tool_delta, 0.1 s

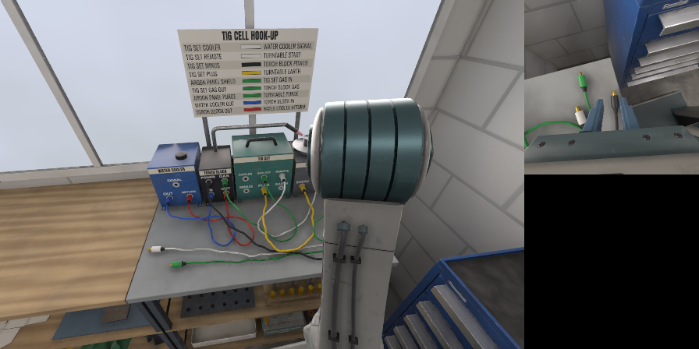R 311 560 405, 50 87 -2, -4 0 -100, 26. Base. Head -11 37. Camera 654, 0 60 80, 100 0 0

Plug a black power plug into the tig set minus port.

R485502536499500502500 B500500500
